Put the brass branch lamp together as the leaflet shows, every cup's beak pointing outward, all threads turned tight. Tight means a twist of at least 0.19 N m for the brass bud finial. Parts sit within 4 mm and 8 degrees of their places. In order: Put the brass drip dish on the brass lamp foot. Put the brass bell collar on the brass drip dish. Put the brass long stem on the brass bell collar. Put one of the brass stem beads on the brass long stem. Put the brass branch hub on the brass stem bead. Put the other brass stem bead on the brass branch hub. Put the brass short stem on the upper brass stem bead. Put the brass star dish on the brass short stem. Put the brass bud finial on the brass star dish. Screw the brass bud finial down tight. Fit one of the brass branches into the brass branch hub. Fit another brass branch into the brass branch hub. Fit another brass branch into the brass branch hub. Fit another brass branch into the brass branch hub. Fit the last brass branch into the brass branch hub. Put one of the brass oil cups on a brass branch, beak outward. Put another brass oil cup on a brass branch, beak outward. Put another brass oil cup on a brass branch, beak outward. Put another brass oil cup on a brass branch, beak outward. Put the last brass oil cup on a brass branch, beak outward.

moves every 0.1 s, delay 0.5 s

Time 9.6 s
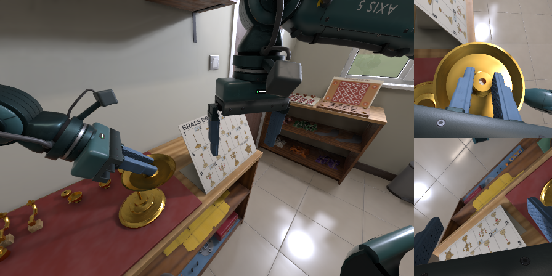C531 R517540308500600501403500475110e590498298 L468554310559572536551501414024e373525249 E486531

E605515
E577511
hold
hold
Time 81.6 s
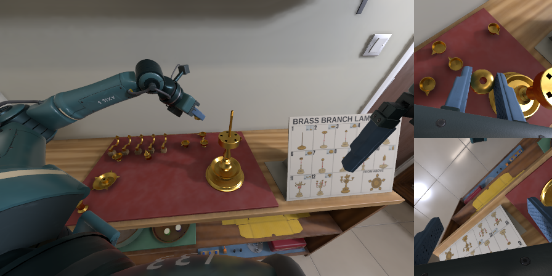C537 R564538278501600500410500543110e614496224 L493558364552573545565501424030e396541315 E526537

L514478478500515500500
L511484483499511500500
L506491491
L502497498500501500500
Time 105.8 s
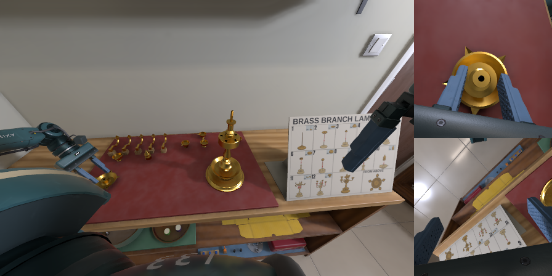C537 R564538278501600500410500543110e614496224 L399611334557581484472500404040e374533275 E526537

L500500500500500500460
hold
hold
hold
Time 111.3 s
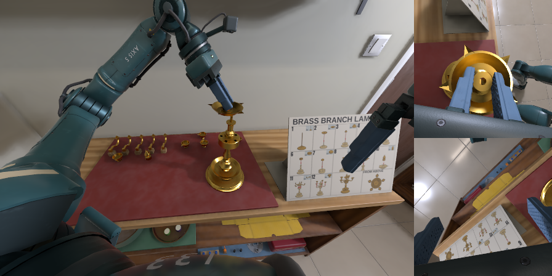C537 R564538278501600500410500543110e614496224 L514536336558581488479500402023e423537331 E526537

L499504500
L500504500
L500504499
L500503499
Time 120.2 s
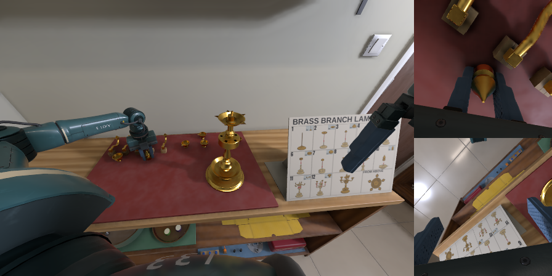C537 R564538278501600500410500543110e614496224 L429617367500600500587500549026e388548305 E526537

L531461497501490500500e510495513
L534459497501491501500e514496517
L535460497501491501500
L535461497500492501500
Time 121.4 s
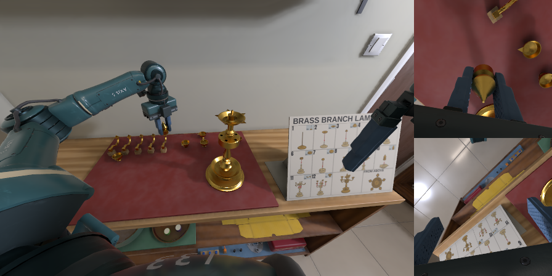C537 R564537278501600500410500543110e614496224 L459576364498600502568500573026e402543320 E526537

L539465495500486499500e532459500
L538469494500484499500e532460497
L536474492500482499500e530463493
L534481490500481498500e527468491
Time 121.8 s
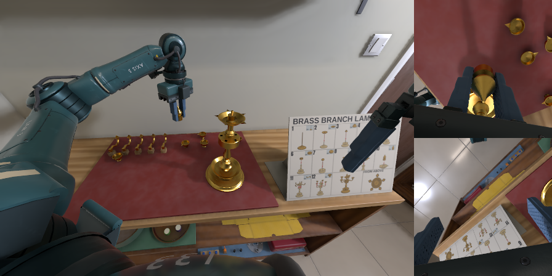C537 R564538278501600500410500543110e614496224 L475559363497600502557501582026e415530327 E526537

L533487489500482498500e525473490
L532491488500482498500e524475490
L532494486500482499500e524480491
L532497484500482499500e524482490
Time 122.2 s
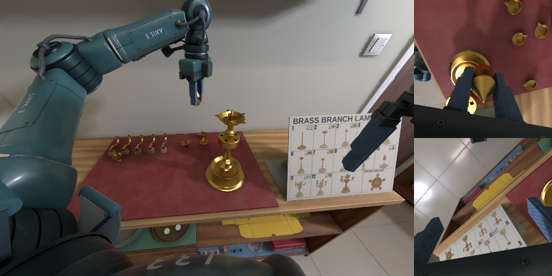C537 R564538278501600500410500543110e614496224 L494543360497600500535501594026e433509327 E526537

L531500483500482499500e524485490
L525500486500485499500
L518501490500490500500
L509501495500495500500
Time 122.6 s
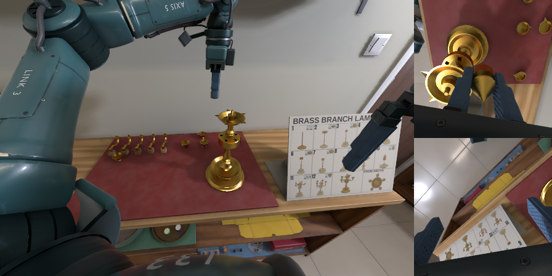C537 R564538278501600500410500543110e614496224 L509537354499600500507500600026e444498323 E526537

L503500498
hold
hold
hold
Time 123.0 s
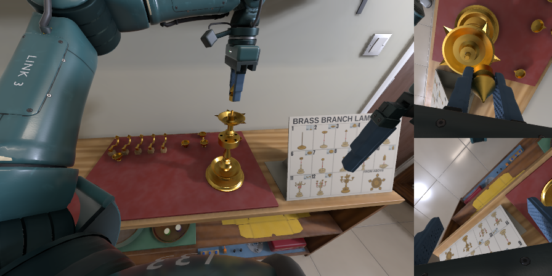C537 R564538278501600500410500543110e614496224 L521537348500600500483500599026e452493320 E526537

hold
hold
hold
hold
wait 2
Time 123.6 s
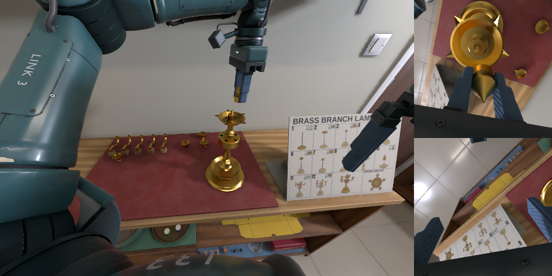C537 R564538278501600500410500543110e614496224 L523537347500600500480500598026e453493319 E526537

hold
L499500499
hold
L500500500
hold
L500500499
L495501494e494491493
L490503490e488485488
L489504489e488486488
L492506491e491490491
L496506495e495495495
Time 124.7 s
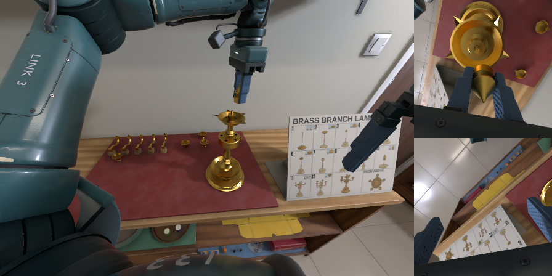C537 R564538278501600500410500543110e614496224 L523538347500600500480500598026e453493319 E526537

L498505499e498498499
L500505500e499500500
L500505500
L500504500
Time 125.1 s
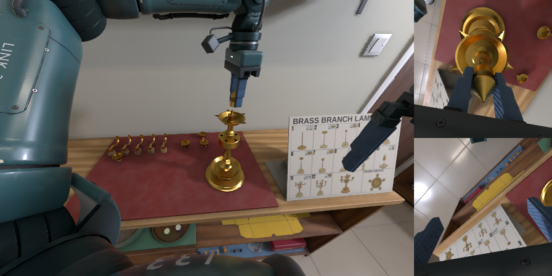C537 R564538278501600500410500543110e614496224 L519539343500600500481500598026e449488316 E526537

L500503500
hold
L500501500
hold
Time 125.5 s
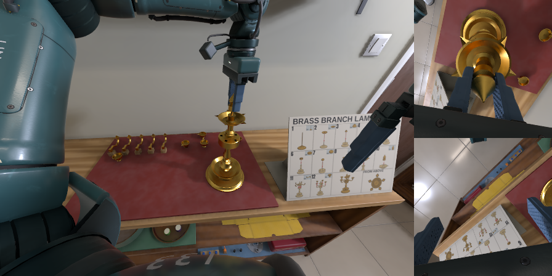C537 R564538278501600500410500543110e614496224 L519542342500600500481500598026e448487315 E526537

hold
L500501500
L500503500
L500504499e500498498
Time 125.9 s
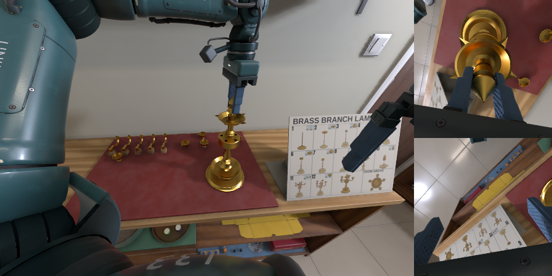C537 R564538278501600500410500543110e614496224 L519543342500600500481500598026e448488315 E526537

L500504500e501498498
hold
hold
hold
L500501499500514500500
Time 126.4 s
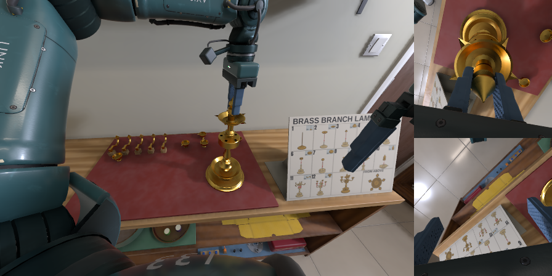C537 R564538278501600500410500543110e614496224 L518544342500600500480500598026e448488315 E526537

L500501499500530500500
L500501499500543500500
L500501499500552500500
L500501499500555500500
L500501499500556500500
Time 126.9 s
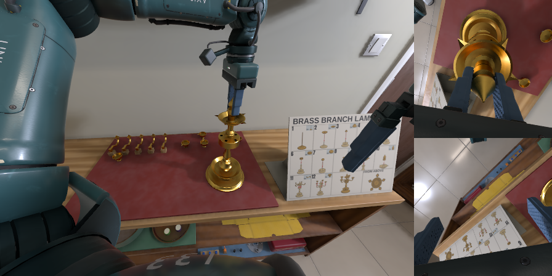C537 R564538278501600500410500543110e614496224 L518545342500600500483500599026e448488315 E526537

L500501500500556500500e499510507
L501501500500554500500
L501501500500544500500
L501501501500532500500
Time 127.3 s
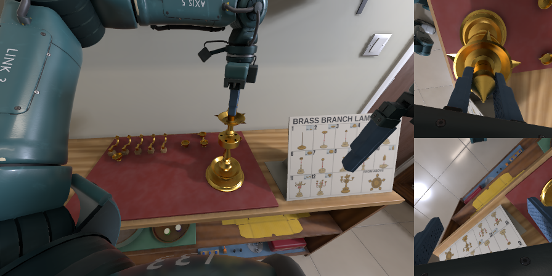C537 R564538278501600500410500543110e614496224 L518545342500600500540500592026e446491318 E526537

L501501501500517500500
hold
hold
L500501500500514500500
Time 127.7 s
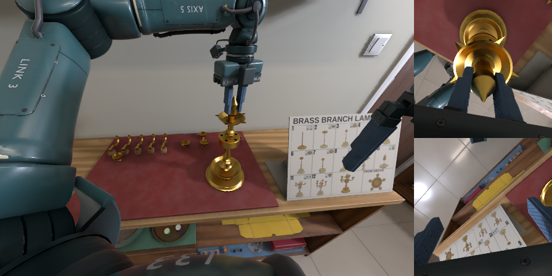C537 R564537278501600500410500543110e614496224 L518544342500600500595500532026e445496322 E526537

L500501500500529501500
L499501500500542501500
L499501500500551501500e500507505
L500501501500554501500
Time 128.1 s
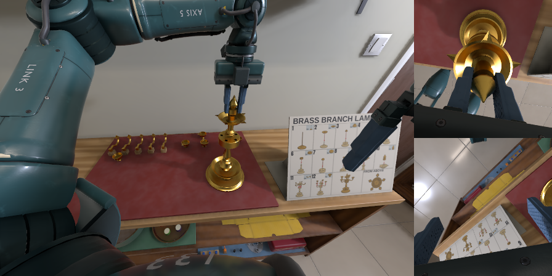C537 R564537278501600501410500543110e614496224 L518544342500600500600500502026e445498323 E526537

L500501501500555501500
L500501501500555501500
L500501501500555501500
L500501501500555501500e502506503
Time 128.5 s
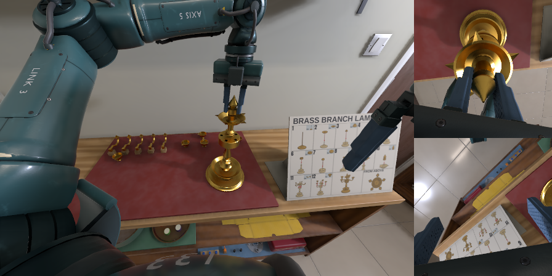C537 R564537278501600500410500543110e614495224 L518544342500600500589500454026e444501325 E526537

L501501501500555501500
L501501501500555501500
L502501501500555501500
L502501501500555501500
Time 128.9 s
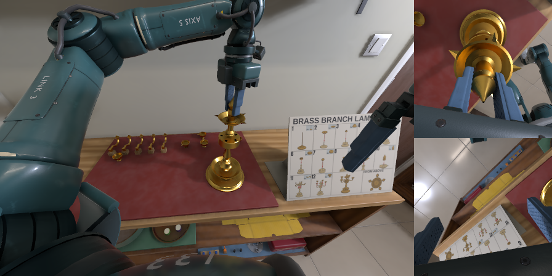C537 R564538278501600500410500543110e614496224 L517545342501600500526500403026e444506328 E526537

L502501501500555500500e502504502
L502501501500555500500e500495498
L502501500500555501500
L502501500500555501500e503503501
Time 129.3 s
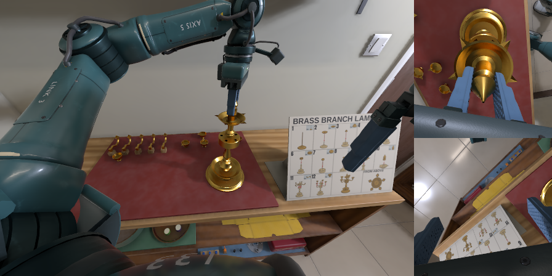C537 R564538278501600500410500543110e614496224 L517545343500600500454500411026e445508329 E526537

L502501500500555501500e502498499
L502501499500555501500
L502501499500553501500e503504502
L502501499500544501500
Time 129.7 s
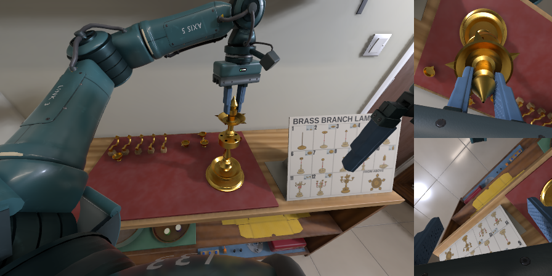C537 R564538278501600501410500543110e614496224 L518545343500600500401500485026e446510330 E526537

L502501499500531501500
L502501499500517501500
hold
hold
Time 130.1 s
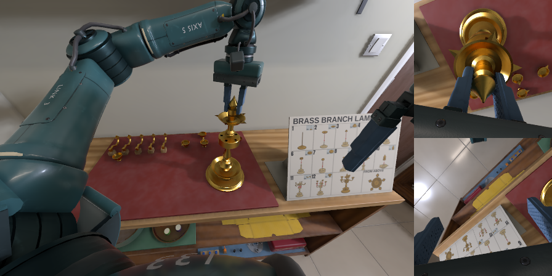C537 R564537278501600500410500543110e614496224 L518545343501600500422501563026e446511330 E526537

L502501500500500501516
hold
hold
hold
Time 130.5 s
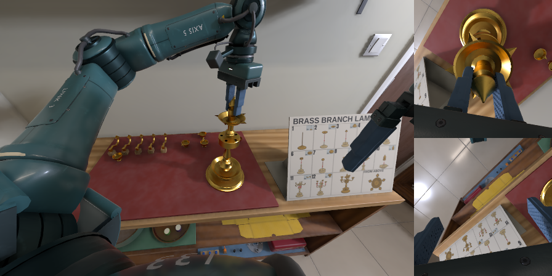C537 R564538278501600500410500543110e614496224 L518545343501600499452501588026e447512330 E526537

L499500500501497500500
L499500500501485500500
L500500500500471500500e498493497
L500500500500458499500
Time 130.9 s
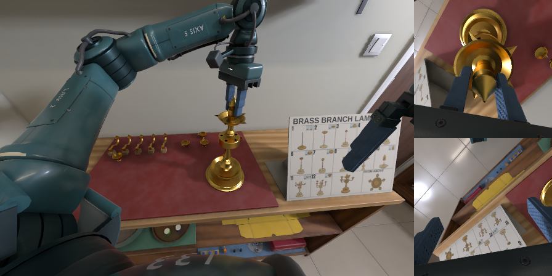C537 R564538278501600500410500543110e614496224 L519545343500600499453501588041e447512330 E526537

L500499501500449499500
L499500501500445500500
L499500500500444500500e497491496
L499500500500444499500
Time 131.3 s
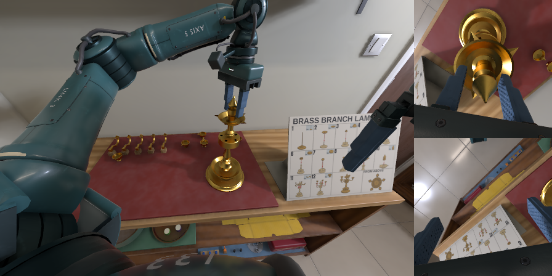C537 R564538278501600500410500543110e614496224 L518545343500600500440500580042e447511330 E526537

L498500500500444499500
L499500500500444500500e498490494
L499500500500444500500
L500500499501444500500
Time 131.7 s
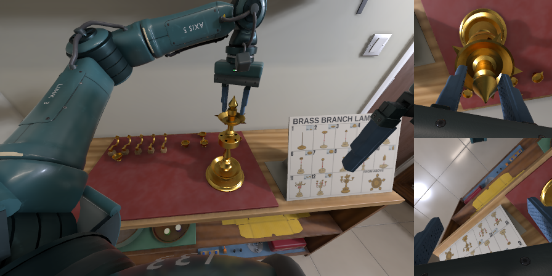C537 R564538278501600500410500543110e614496224 L518545343500600500403500525042e446509329 E526537

L499500499500444500500
L499500500500444500500e499489494
L499500499500444500500
L500500499501444500500
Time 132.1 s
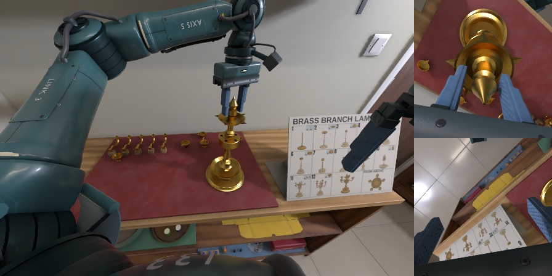C537 R564538278501600500410500543110e614496224 L518545343500600500424500435042e445504326 E526537

L500500499501444500500e501488492
L500500499500444500500
L500500499500444500500
L501500500500444500500e502488491
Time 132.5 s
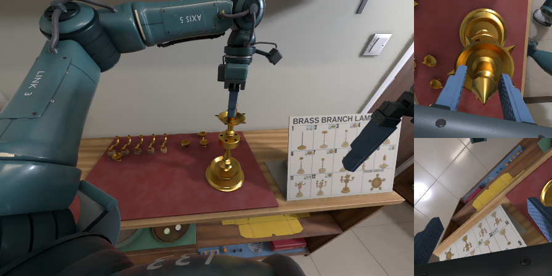C537 R564538278501600500410500543110e614496224 L517545343500600500499500400042e444500324 E526537

L501499499501444500500
L501499499501443500500
L501500500500444500500
L500500501500444500500
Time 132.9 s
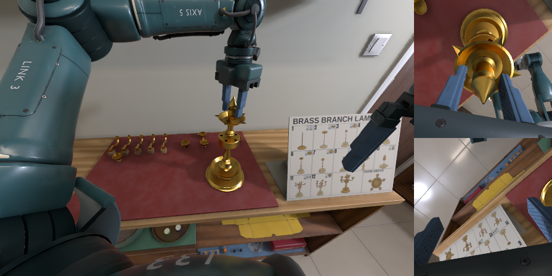C537 R564538278501600500410500543110e614496224 L517545342500600500575500434042e445495321 E526537

L501500500500444500500e502493493
L501500500500444500500e502497497
L501500501501446500500e501498499
L500500501500456500500
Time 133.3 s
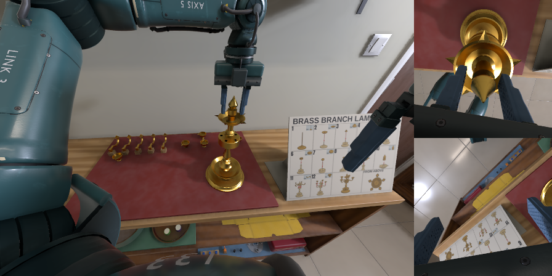C537 R564538278501600500410500543110e614496224 L518545342500600500599500514042e446490317 E526537

L500500500500468500460
L500500500500483500460
L500500500500495500463
hold
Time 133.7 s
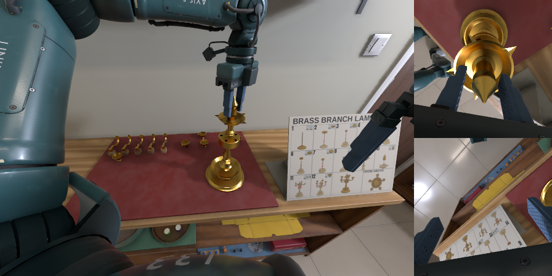C537 R564538278501600500410500543110e614496224 L518545342500600500563500577042e447488315 E526537

L500500500500503500500
L500500499500515500500
L500500499500529500500
L499500499500543500500
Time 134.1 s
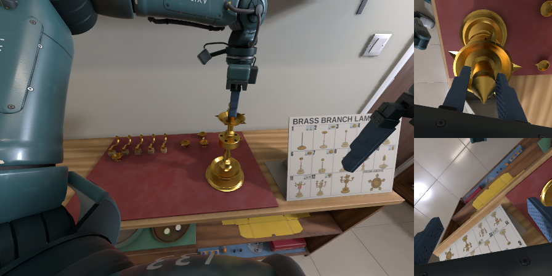C537 R564538278501600500410500543110e614496224 L518545342500600500519500598028e448486314 E526537

L499500499500553500500
L499500499500556500500
L499500499500557500500e497511508
L499500500500557500500
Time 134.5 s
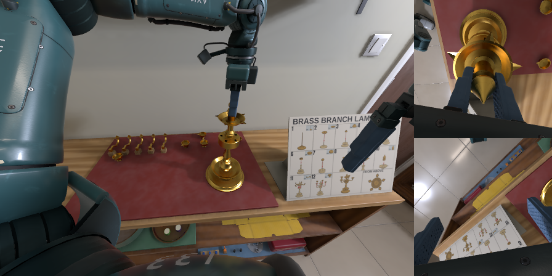C537 R564538278501600500410500543110e614496224 L518545342500600500527500596026e448487314 E526537

L499500500499557500500
L499500500500557501500
L499500500500557501500e499510507
L499500501500557501500
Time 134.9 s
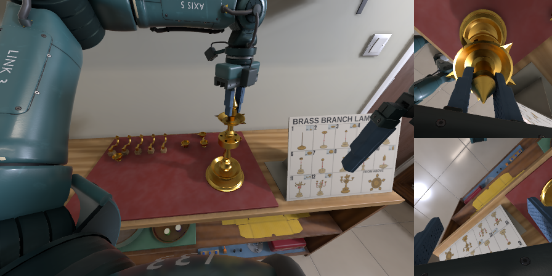C537 R564538278501600500410500543110e614496224 L518545342500600500585500552026e446492319 E526537

L500500501500557501500
L500500501500557501500e501509505
L500500501500557501500
L500500501500557501500
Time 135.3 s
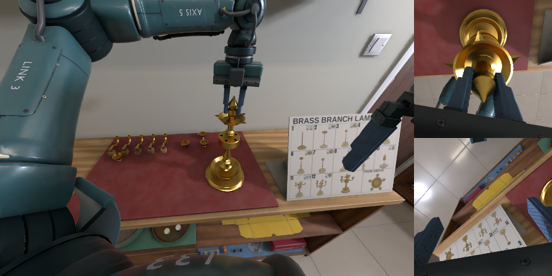C537 R564537278501600500410500543110e614496224 L518545342500600500591500458026e444498323 E526537

L501500501500557500500
L501500501500557500500e502507504
L502500501500557500500
L502500501500557500500
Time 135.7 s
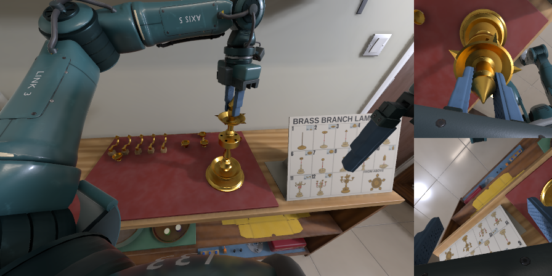C537 R564538278501600500410500543110e614496224 L518545342500600500537500407026e444502325 E526537

L502500501500557501500
L502500500500557501500e504506503
L502500500500557501500
L502500500500557501500e503499500
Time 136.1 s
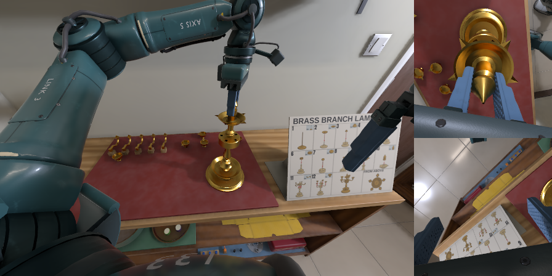C537 R564537278501600500410500543110e614496224 L518545343500600500444500417026e445507328 E526537

L502500499499557501500e502497499
L502500499500557501500
L502500499500556501500
L502500499500546501500
